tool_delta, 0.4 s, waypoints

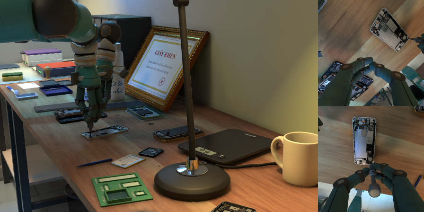R -201 326 1175, 0 100 0, 68 0 -73, 4, tips 0 -11 145, 12 10 146, -12 11 145. L -202 335 1324, -20 95 -24, -33 -29 -90, 0, tips 0 5 144, 12 -3 146, -12 -4 146. Base. Camera 391, -1 25 97, 100 2 0

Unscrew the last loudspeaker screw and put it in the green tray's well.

R498500502500500403496t500520489i500483492m500483492 L500500500t500500499i500500500m500500500 B500500500
